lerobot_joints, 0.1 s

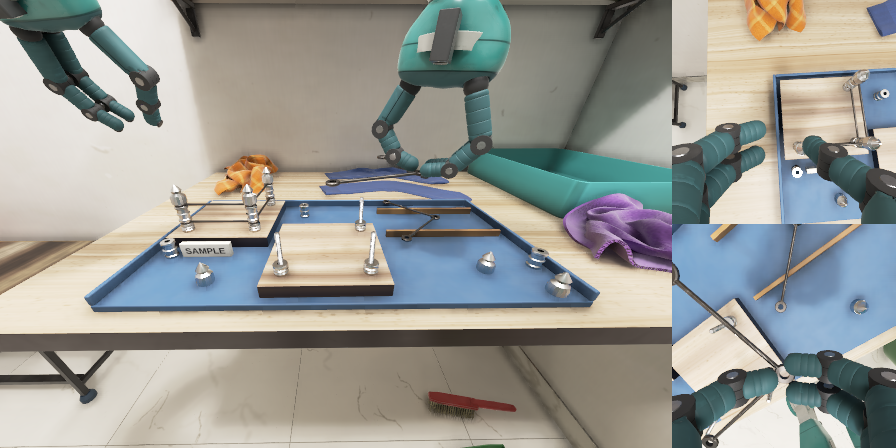R joints 89 52 -53 113 -95 100 19, 451 -102 135, 4 5 -100, -51 -86 -6, 4, tips 0 -13 130, 12 8 131, -12 8 131. L joints 76 80 -38 122 -105 86 -37, 519 257 195, 45 -5 -89, -11 -99 0, 29, tips 0 23 145, 12 -22 146, -12 -23 147. Torso joints 423. Base. Head -1 28. Camera 193 -1 204, 89 -1 -46, -1 -100 0
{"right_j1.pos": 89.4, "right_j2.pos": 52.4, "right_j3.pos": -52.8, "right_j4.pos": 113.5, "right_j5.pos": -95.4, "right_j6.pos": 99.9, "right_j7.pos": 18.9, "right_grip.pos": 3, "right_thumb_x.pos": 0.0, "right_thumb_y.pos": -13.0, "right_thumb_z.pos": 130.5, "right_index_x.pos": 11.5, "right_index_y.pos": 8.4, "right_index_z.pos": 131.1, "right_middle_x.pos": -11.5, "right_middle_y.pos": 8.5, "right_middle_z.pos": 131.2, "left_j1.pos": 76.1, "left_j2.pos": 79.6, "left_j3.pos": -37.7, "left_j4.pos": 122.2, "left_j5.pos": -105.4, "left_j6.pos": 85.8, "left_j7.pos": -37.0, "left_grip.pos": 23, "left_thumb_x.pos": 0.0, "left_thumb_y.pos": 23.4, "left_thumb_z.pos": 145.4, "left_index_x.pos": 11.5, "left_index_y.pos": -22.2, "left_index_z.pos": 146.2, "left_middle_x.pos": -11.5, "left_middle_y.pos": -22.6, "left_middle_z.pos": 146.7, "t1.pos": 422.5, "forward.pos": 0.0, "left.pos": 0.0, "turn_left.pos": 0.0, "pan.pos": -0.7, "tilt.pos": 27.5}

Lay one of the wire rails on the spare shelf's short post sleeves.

{"right_j1.pos": 92.6, "right_j2.pos": 48.3, "right_j3.pos": -56.6, "right_j4.pos": 117.0, "right_j5.pos": -95.5, "right_j6.pos": 98.2, "right_j7.pos": 33.7, "right_grip.pos": 0, "right_thumb_x.pos": 0.0, "right_thumb_y.pos": -6.5, "right_thumb_z.pos": 126.2, "right_index_x.pos": 11.5, "right_index_y.pos": 3.6, "right_index_z.pos": 128.5, "right_middle_x.pos": -11.5, "right_middle_y.pos": 3.8, "right_middle_z.pos": 128.2, "left_j1.pos": 76.3, "left_j2.pos": 79.7, "left_j3.pos": -37.5, "left_j4.pos": 122.3, "left_j5.pos": -105.2, "left_j6.pos": 85.9, "left_j7.pos": -37.0, "left_grip.pos": 23, "left_thumb_x.pos": 0.0, "left_thumb_y.pos": 23.5, "left_thumb_z.pos": 145.1, "left_index_x.pos": 11.5, "left_index_y.pos": -22.3, "left_index_z.pos": 146.2, "left_middle_x.pos": -11.5, "left_middle_y.pos": -22.3, "left_middle_z.pos": 146.6, "t1.pos": 421.5, "forward.pos": -0.1, "left.pos": 0.0, "turn_left.pos": 0.0, "pan.pos": -0.7, "tilt.pos": 27.4}
